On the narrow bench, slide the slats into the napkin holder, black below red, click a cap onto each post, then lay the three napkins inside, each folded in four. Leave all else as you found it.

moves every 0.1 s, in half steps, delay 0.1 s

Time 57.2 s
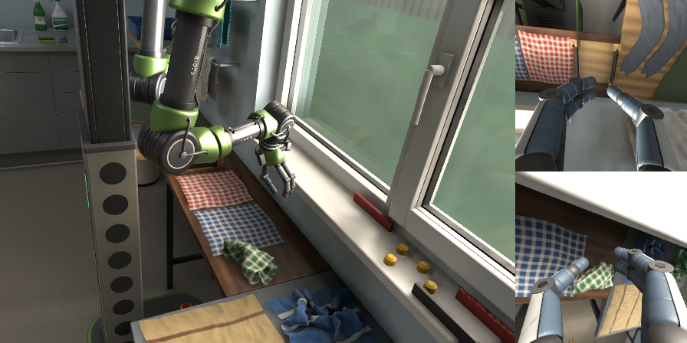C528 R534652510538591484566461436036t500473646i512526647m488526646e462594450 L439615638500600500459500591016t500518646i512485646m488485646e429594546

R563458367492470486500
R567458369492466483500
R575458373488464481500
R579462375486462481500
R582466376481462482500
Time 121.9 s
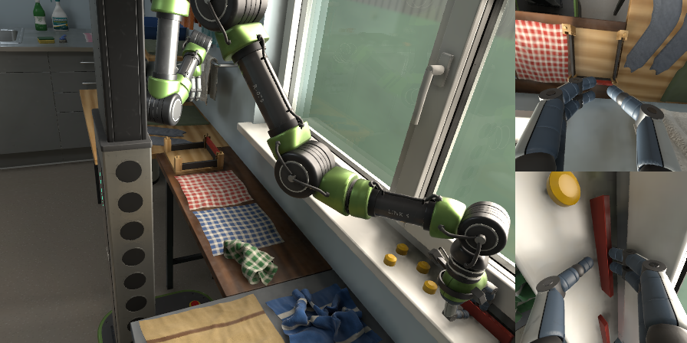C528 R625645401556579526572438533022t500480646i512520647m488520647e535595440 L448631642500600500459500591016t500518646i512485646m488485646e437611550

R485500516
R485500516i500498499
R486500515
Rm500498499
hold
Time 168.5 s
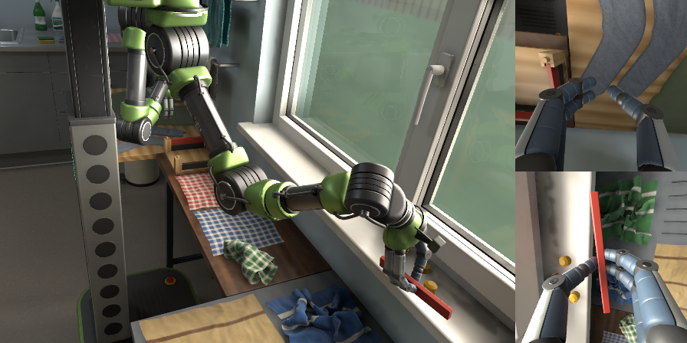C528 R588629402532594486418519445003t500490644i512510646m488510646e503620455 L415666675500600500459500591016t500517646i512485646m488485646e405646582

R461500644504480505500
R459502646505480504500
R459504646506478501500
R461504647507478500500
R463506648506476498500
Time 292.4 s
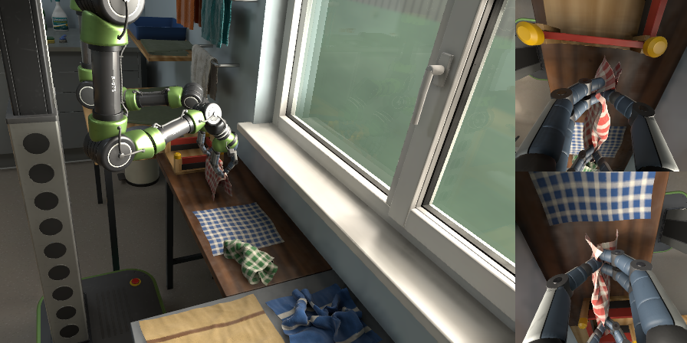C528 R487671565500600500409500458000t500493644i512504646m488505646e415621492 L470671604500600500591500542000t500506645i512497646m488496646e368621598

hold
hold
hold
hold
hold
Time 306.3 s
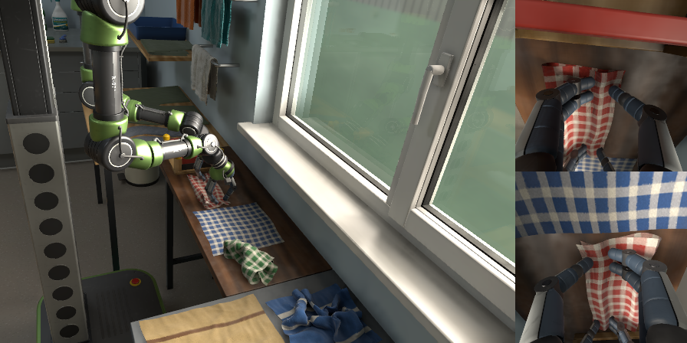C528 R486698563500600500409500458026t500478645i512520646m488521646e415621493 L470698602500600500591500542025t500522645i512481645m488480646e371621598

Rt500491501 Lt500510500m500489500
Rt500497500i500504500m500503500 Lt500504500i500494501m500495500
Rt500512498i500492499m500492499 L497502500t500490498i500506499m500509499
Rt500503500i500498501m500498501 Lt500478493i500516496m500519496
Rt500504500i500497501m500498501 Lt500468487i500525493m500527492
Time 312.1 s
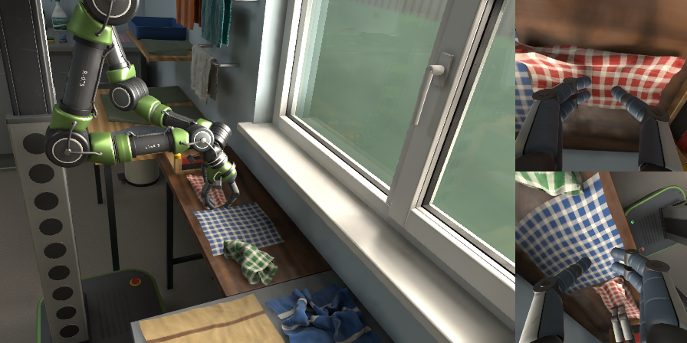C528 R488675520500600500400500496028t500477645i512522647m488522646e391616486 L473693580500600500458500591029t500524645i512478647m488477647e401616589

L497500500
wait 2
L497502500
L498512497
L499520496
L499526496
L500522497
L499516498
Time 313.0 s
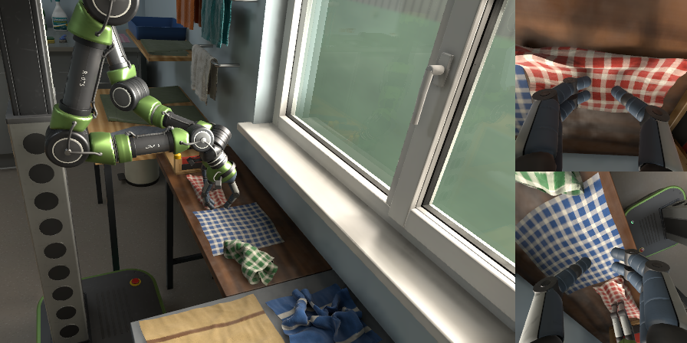C528 R488675520500600500400500496028t500477645i512522647m488522646e391616486 L473695579500600500458500591029t500524645i512478647m488477647e402616589

L497508500
hold
L498502501
hold
L498502501
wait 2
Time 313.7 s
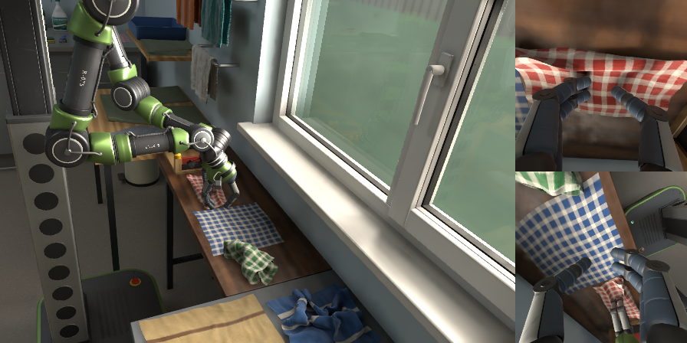C528 R488675520500600500400500496028t500477645i512522647m488522646e391616486 L473698579500600500458500591029t500524645i512478646m488478646e402616588

Lt500496500i500505500m500504500
L498504501
L498506501t500496500m500504500
Lt500496500i500505500m500504500
Lt500496500m500504500
Lt500496500i500504500m500504500
Lt500496500i500505500m500504500
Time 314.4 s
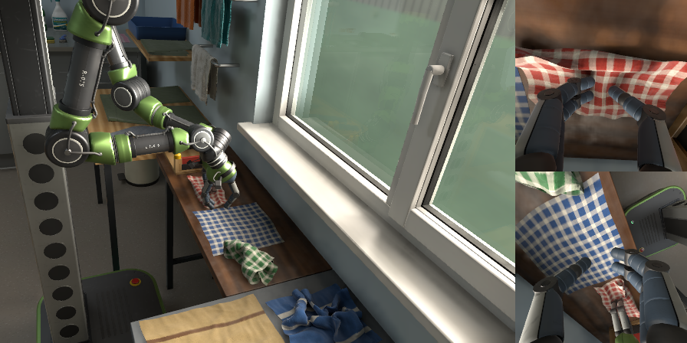C528 R488675520500600500400500496028t500477645i512522647m488522646e391616486 L473698579500600500458500591019t500519645i512483646m488483646e403615588

L496504501t500496500m500504500
Lt500496500i500504500m500504500
Lt500496500i500504500m500504500
Lt500496500i500504500m500504500
Lt500496500i500504500m500504500
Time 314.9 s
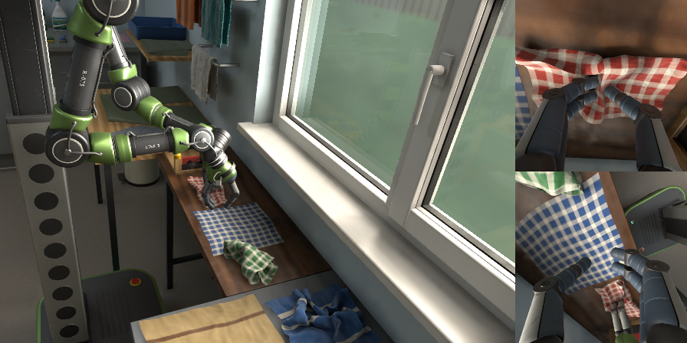C528 R488675520500600500400500496028t500477645i512522647m488522646e391616486 L473698579500600500458500591008t500513645i512489646m488488646e403616588

Lt500496500i500504500m500504500
Lt500496500i500504500m500504500
Lt500496500i500504500m500505500
Lt500496500i500505500m500505500
Lt500495500i500505500m500503500
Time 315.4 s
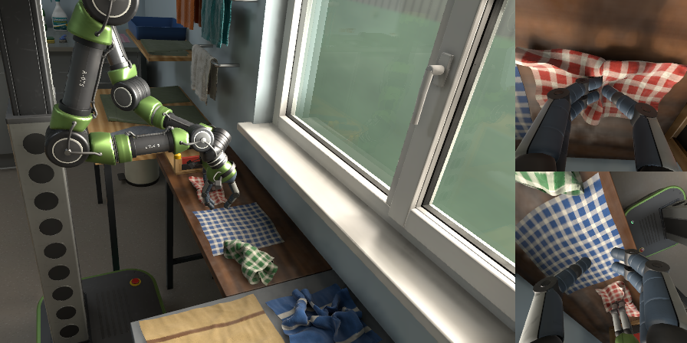C528 R488675520500600500400500496028t500477645i512522647m488522646e391616486 L473698579500600500458500591000t500509645i512493647m488492647e403616588

Lt500499500i500506500m500500499
Lt500497499i500503499m500503499
Lt500485492i500512494m500513494
Lt500474484i500520488m500523489
Lt500468479i500525485m500527485
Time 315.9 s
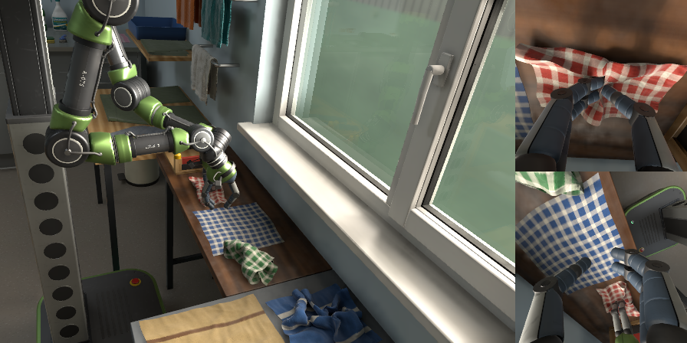C528 R488675520500600500400500496028t500477645i512522647m488522646e391616486 L473698579500600500458500591000t500508646i512495647m488492647e403616588

hold
Lt500470480
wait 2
R498498501
R498488501e500490500 L497494502e500490500
R498474501e500474500 L497480502e500474500
R498454501e500458500 L498458501e498458501
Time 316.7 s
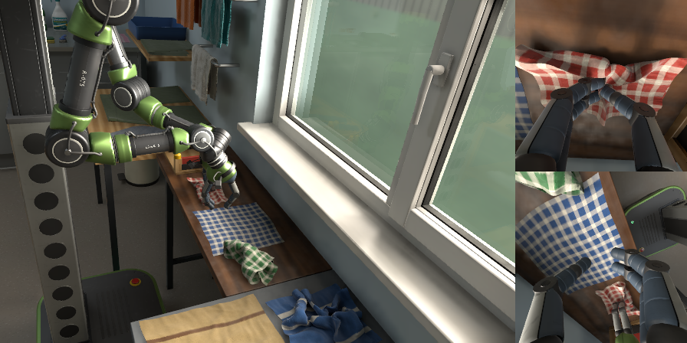C528 R488675520500600500400500496028t500477645i512522647m488522646e391616486 L473698579500600500458500591000t500506644i512496646m488494646e402615588

R497438500e500448500 L498438501t500471481m500525486e496448501
R497430500e500444500 L497430500e496446501
R497434500e500444500 L497434500e496444501
R497442500e502444499 L497442500e500444500
R498446501e502444499 L497446500e500444500
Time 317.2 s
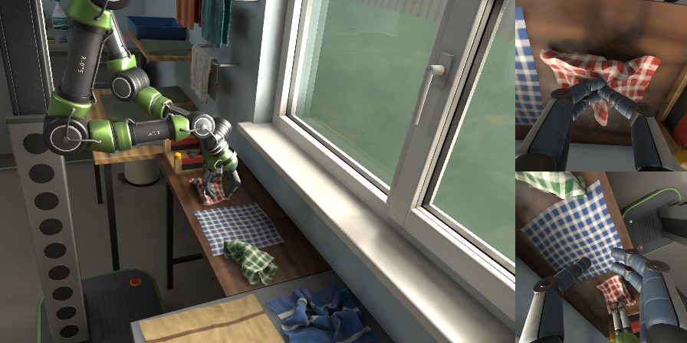C528 R488664520500600500400500496028t500477645i512522647m488522646e391606486 L473687579500600500458500591000t500506644i512497646m488494646e402606588

R498444501e502444499 L498444501e500444500
R498444501e502444499 L498444501e500444500
R497452500e500444500 L498452501e502442499
R497468500e500456500 L497468500e504454499
hold
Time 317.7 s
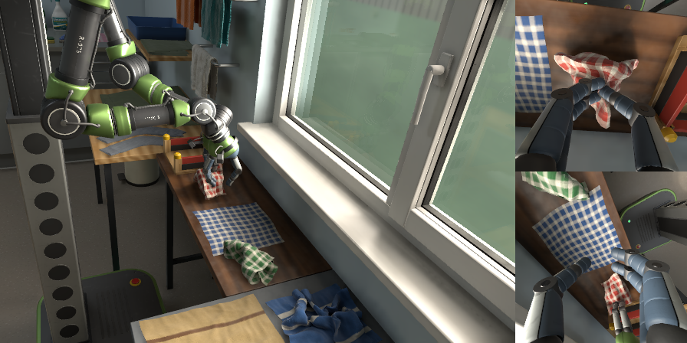C528 R488653520500600500400500496028t500477645i512522647m488522646e391595486 L473676579500600500458500591000t500506644i512497646m488494646e402595588

hold
hold
hold
hold
hold
hold
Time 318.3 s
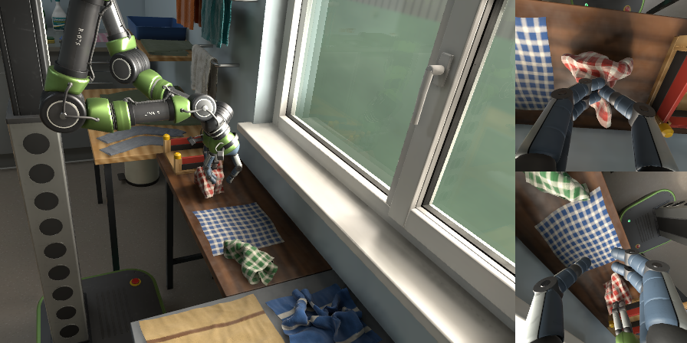C528 R488651520500600500400500496028t500477645i512522647m488522646e391592486 L473675579500600500458500591000t500506644i512497646m488494646e403592588

L498498501499500498500
L497488502498496494500
L496476505496492488500
L493458508493486478500
L491446512491482472500
L491436514489476466500
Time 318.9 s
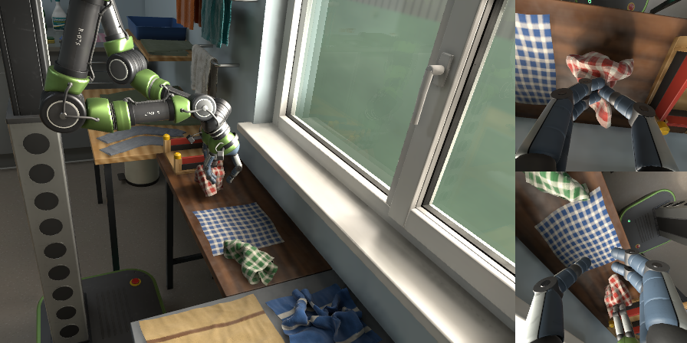C528 R488651520500600500400500496028t500477645i512522647m488522646e391592486 L473672580505600498455504589000t500506644i512497646m488494646e399593590

L489434516489474466500
L488440521488470467500
L490448523486470471500
L489456526484466475500
L489464528483466478500
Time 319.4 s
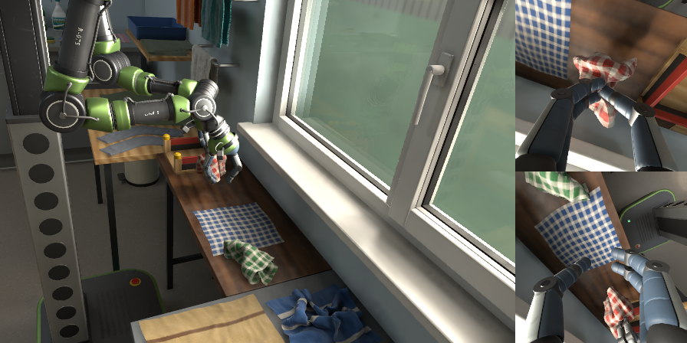C528 R488651520500600500400500496028t500477645i512522647m488522646e391592486 L472660583528596494443521579000t500506644i512497646m488494646e384597595

L488470531484464479500
L487472532484464479500
L487474532484464479500
L487474532483464478500
L490474533485464476500
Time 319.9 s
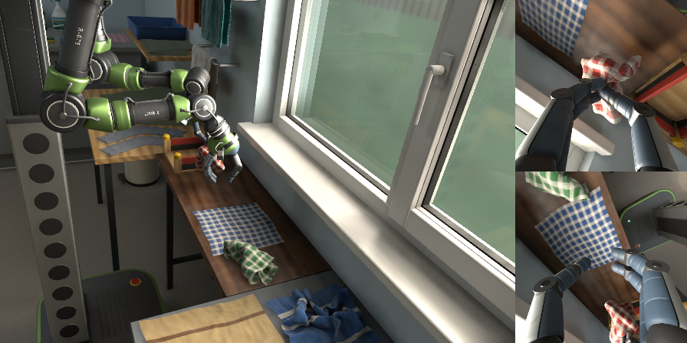C528 R488651520500600500400500496028t500477645i512522647m488522646e391592486 L471654589543590492430539561000t500506644i512497646m488494646e374597598

L488474534485462476500
L487476532488462477500
L485478534488462477500
L484480539489464476500
L480484547488464477500
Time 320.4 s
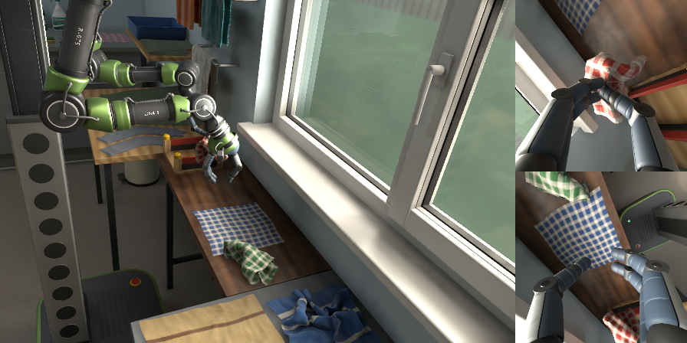C528 R488651520500600500400500496028t500477645i512522647m488522646e391592486 L469649595558581497425555538000t500506644i512497646m488494646e364597599

L478488557488464477500
L474492565486462478500
L470496573488462477500
L468498577488462477500
L467498580489464476500
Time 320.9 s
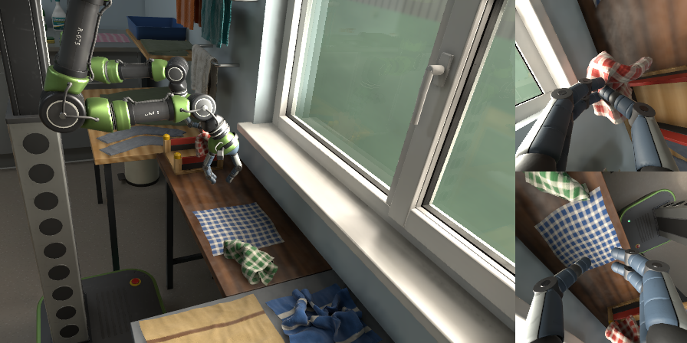C528 R488651520500600500400500496028t500477645i512522647m488522646e391592486 L465646607570571506429569514000t500506644i512497646m488495646e353595597

L467498580491464474500
L466500581492464473500
L466504581492464473500
L465518579495464474500
L466536578498466474500
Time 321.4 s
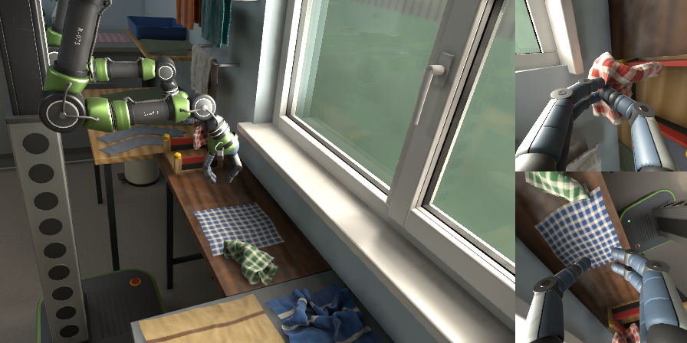C528 R488651520500600500400500496028t500477645i512522647m488522646e391592486 L459646623578560520441580493000t500506644i512497646m488495646e343592589

L469554566499470478500
L474562555500476483500
L480558540500482487500
L484548529501488492500
L490530517
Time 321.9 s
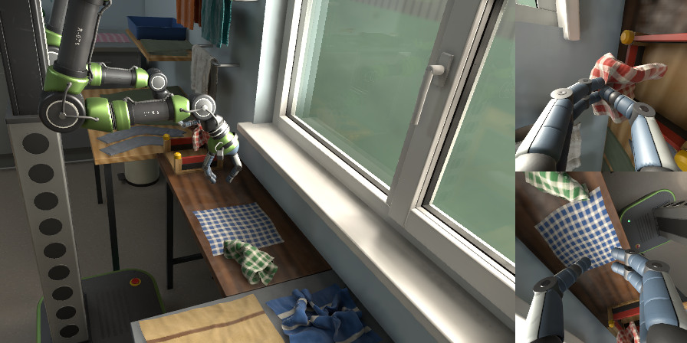C528 R488651520500600500400500496028t500477645i512522647m488522646e391592486 L453655636580549534455587481000t500506644i512497646m488495646e342591582

hold
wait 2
L500500500
hold
hold
L507500500
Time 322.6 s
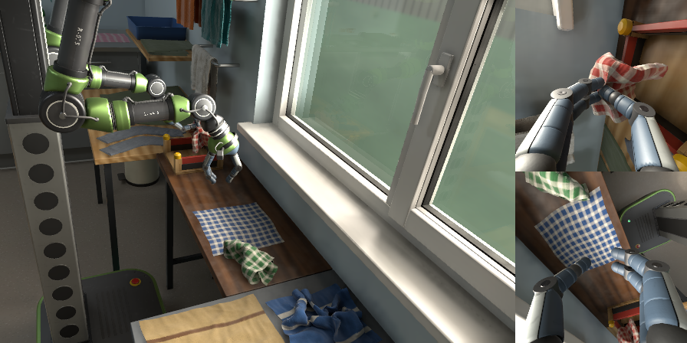C528 R488651520500600500400500496028t500477645i512522647m488522646e391592486 L452659638580547537457588481000t500506644i512497646m488495646e343591581

L517498502
L531496504
L540496507
L549498508
L549506508
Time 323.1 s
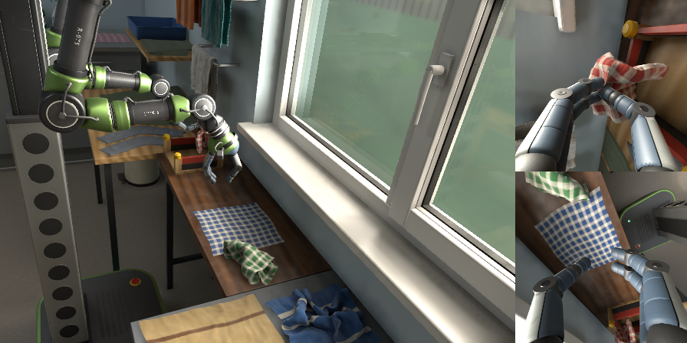C528 R488651520500600500400500496028t500477645i512522647m488522646e391592486 L457659639580547537457588480000t500506644i512497646m488495646e346592584

L549514508
L544522509
L538530507
L531534504
L509536498
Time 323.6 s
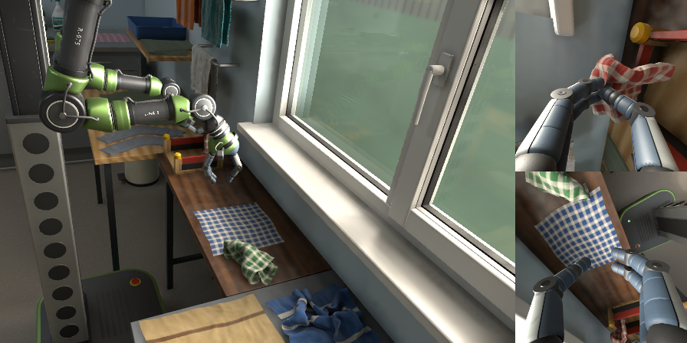C528 R488651520500600500400500496028t500477645i512522647m488522646e391592486 L466663641580547537457588481000t500506644i512497646m488495646e353595589

L487532492
L466524488
L455518484
L450514483
L450514483
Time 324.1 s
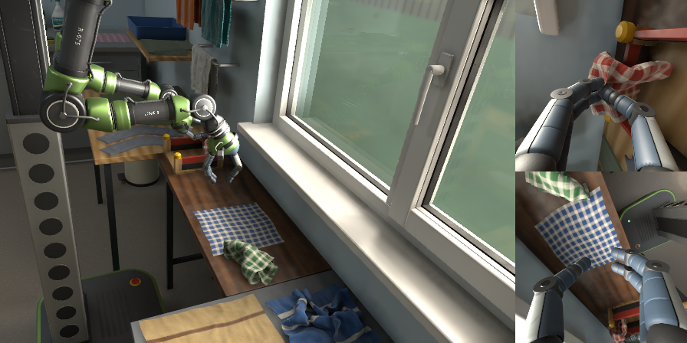C528 R488651520500600500400500496028t500477645i512522647m488522646e391592486 L463668639580547537457588481000t500506644i512497646m488495646e353595589

L451516484
L452520483
L454522485498500501500
L454524485
L453526488500500503500
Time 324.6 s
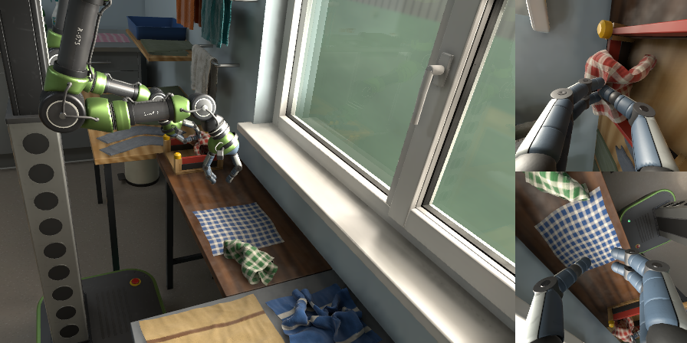C528 R488651520500600500400500496028t500477645i512522647m488522646e391592486 L454672636580547536457588480000t500506644i512497646m488495646e347593585

L455528486500498503500
L456530488498500504500
L459532488498500504500
L460534490498500504500
L462536489498500504500
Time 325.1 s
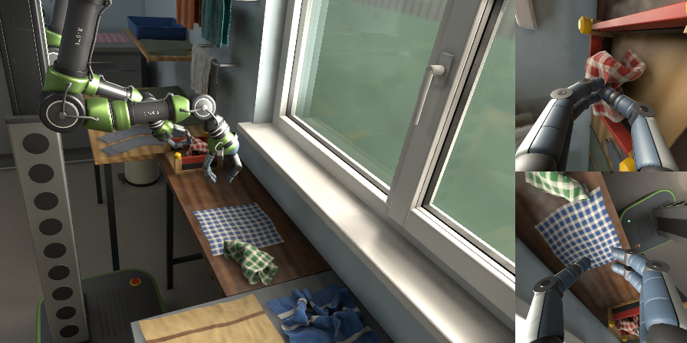C528 R488651520500600500400500496028t500477645i512522647m488522646e391592486 L445678634579549536455587479000t500506644i512497646m488495646e343591582

L464538489498500504500
L466540488498500504500
L470538490498500504500
L471536492
L477528492
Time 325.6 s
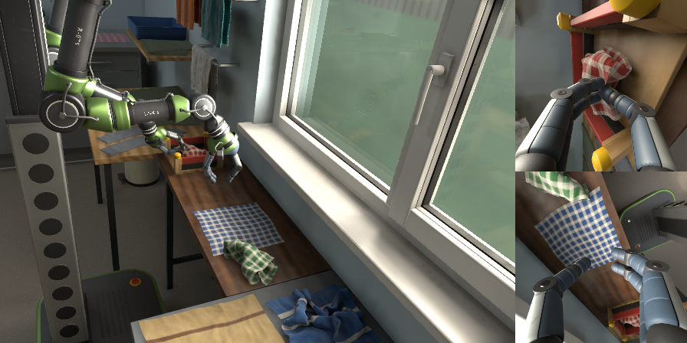C528 R488651520500600500400500496028t500477645i512522647m488522646e391592486 L438685631578552535453586478000t500506644i512497646m488495646e343591581

L482522493
L489514496500500503500
hold
hold
hold
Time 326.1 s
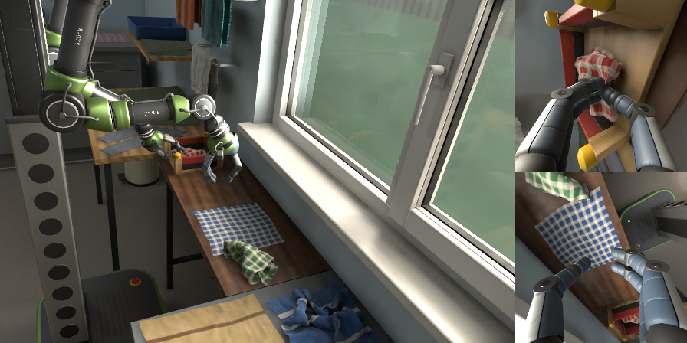C528 R488651520500600500400500496028t500477645i512522647m488522646e391592486 L436689630577553535452585478000t500506644i512497646m488495646e343591580

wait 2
Lt500475484i500520489m500521489
Lt500489493i500507495m500508495
Lt500506500i500491500m500493500
Lt500513502i500486501m500487501
Lt500515502i500484501m500486501
Lt500510502i500490501m500491501
Lt500503500i500496500m500497500
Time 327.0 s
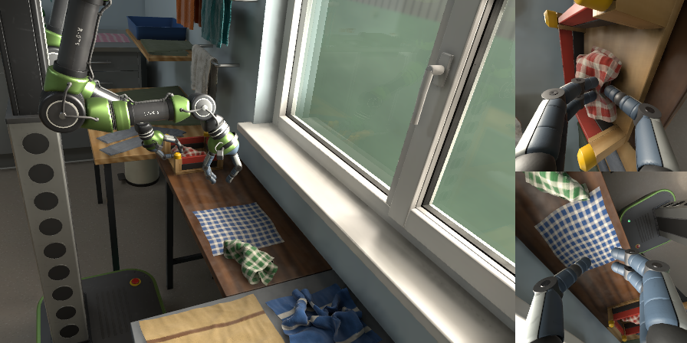C528 R488651520500600500400500496028t500477645i512522647m488522646e391592486 L436689631577553535452585478014t500516645i512485646m488485646e343591580

hold
Li500501500
L499498498
hold
L499496498
L496496498
L493496498
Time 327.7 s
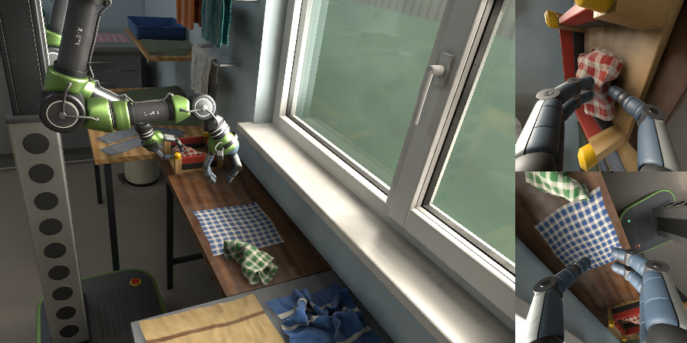C528 R488651520500600500400500496028t500477645i512522647m488522646e391592486 L435689630577553535452585478020t500519645i512482647m488482646e343591580

L486498495
L481498492
L476498488
L472498486
L466500485
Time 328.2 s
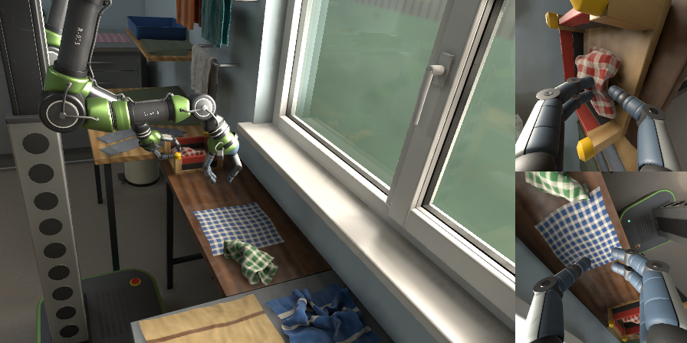C528 R488651520500600500400500496028t500477645i512522647m488522646e391592486 L433688629577553535452585478020t500519645i512482647m488482646e341590579

L464498485
L461496484
L461492482
L468480484498500504500
L473458488494500515500
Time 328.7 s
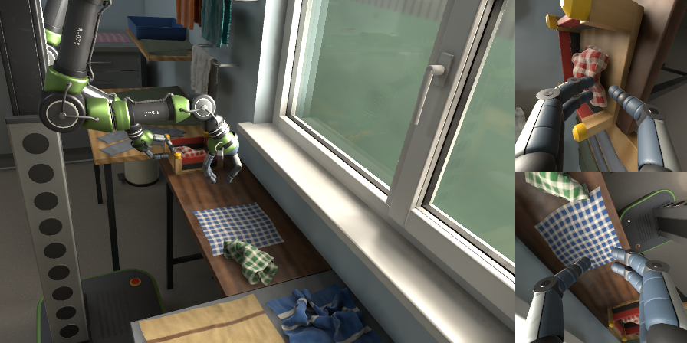C528 R488651520500600500400500496028t500477645i512522647m488522646e391592486 L425688626577553535452585478020t500519645i512482647m488482646e337587574

L486440495488500524500
L498434501486502531500
L513438508485504534500
L524444512485506534500
L534448515485506534500
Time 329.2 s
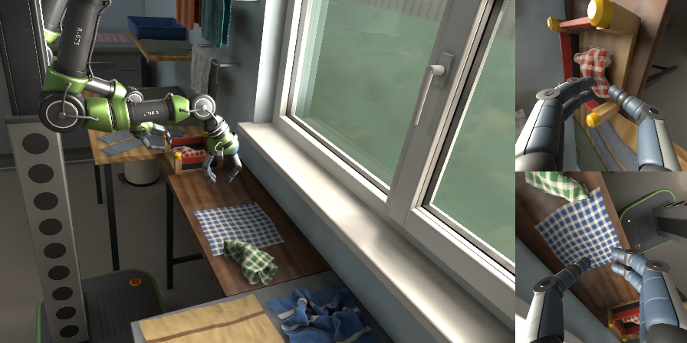C528 R488651520500600500400500496028t500477645i512522647m488522646e391592486 L424677625567568529438573472020t500519645i512482647m488482646e333585572

L539452518487508532500
L539454518487508532500
L536458515488508531500
L532462513490506527500
L526470511492504523500
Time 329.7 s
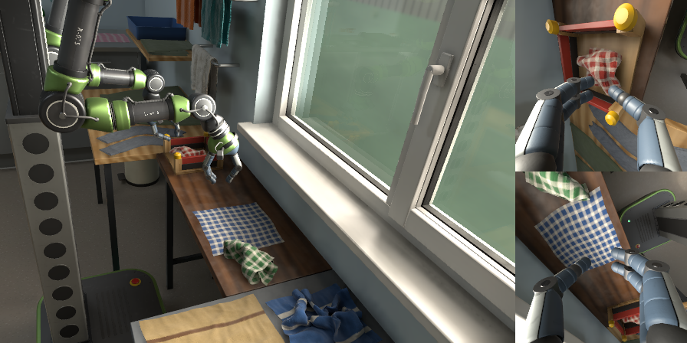C528 R488651520500600500400500496028t500477645i512522647m488522646e391592486 L431668628552583520422555470020t500519645i512482647m488482646e342590580

L516478508495504516500
hold
L503494500
hold
hold
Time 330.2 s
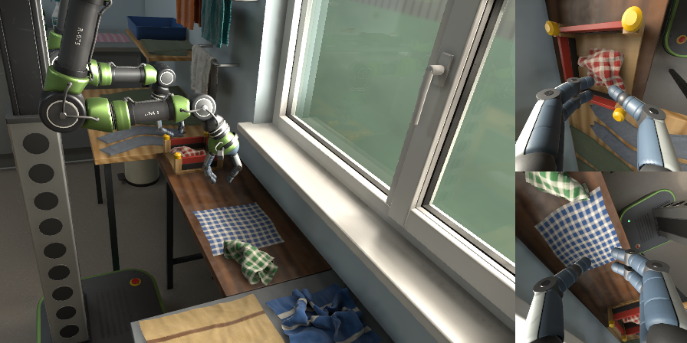C528 R488651520500600500400500496028t500477645i512522647m488522646e391592486 L433665629544588516417547470020t500519645i512482647m488482646e349593585

hold
L503510498496498505500t500502500i500497500m500498500
L508522494496496511500
L514538489493494520500t500502500i500498500
L519552486490492527500
L522560483487490532500
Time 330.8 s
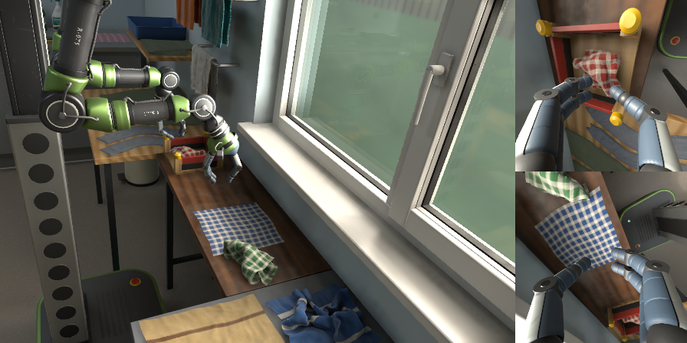C528 R488651520500600500400500496028t500477645i512522647m488522646e391592486 L434669628538591515415541467024t500521645i512480647m488480647e352594587

L522564483485490534500
L519566486484490535500
L516566488484494535500
L513564490485496534500
L511558494486498531500
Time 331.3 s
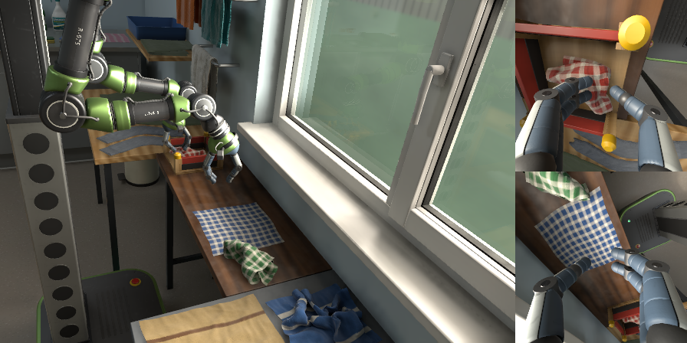C528 R488651520500600500400500496028t500477645i512522647m488522646e391592486 L438682625516599507410517459025t500521645i512480647m488480647e368597596

L508548497489500526500
L505536496490500520500
L503522498
hold
hold
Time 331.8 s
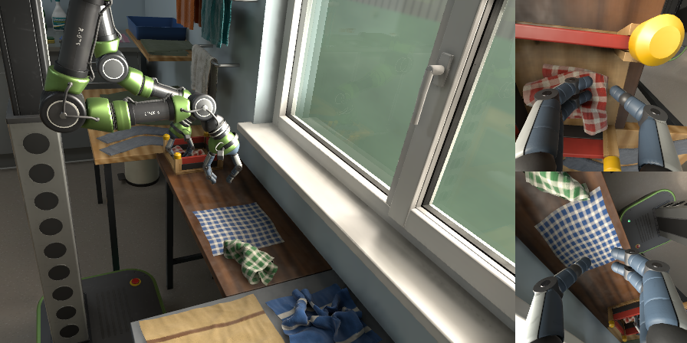C528 R488651520500600500400500496028t500477645i512522647m488522646e391592486 L439691624500600500409500458025t500521645i512480647m488480647e383597602

L497500500
hold
hold
hold
L500506500
L500512500
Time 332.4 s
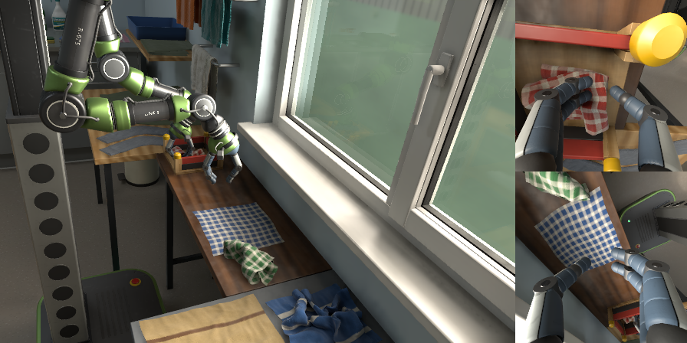C528 R488651520500600500400500496028t500477645i512522647m488522646e391592486 L439691625500600499409500458025t500521645i512480647m488480647e384596603

L500514500
L500510500
L500504500
L500500500
Li500499500
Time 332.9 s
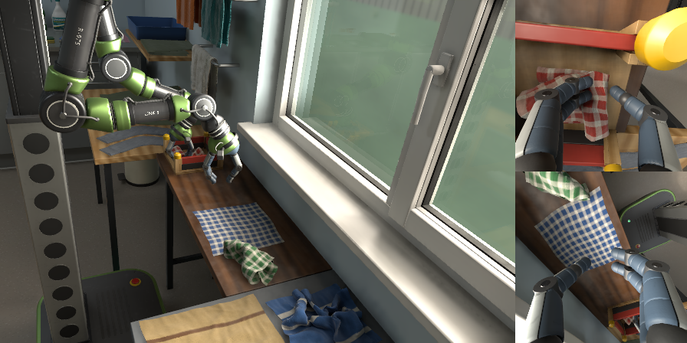C528 R488651520500600500400500496028t500477645i512522647m488522646e391592486 L440693625500600499409500458024t500521645i512480646m488480646e385596603

L499500498
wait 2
Lt500495500i500504500m500505500
hold
Lt500495500
Lt500495500i500504500m500505500
L497500500t500495500i500504500m500505500
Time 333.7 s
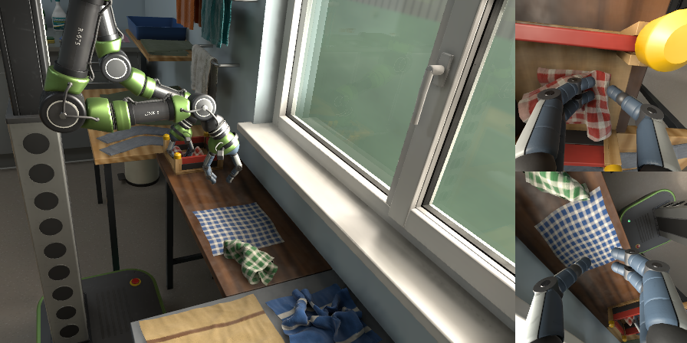C528 R488651520500600500400500496028t500477645i512522647m488522646e391592486 L440693625500600499409500458016t500516645i512484646m488484647e385596603

L497502500t500495500i500504500m500505500
L498504501t500495500i500504500m500505500
Lt500495500i500504500m500505500
L497504500t500494500i500504501m500506500
L497504500t500498499i500504500
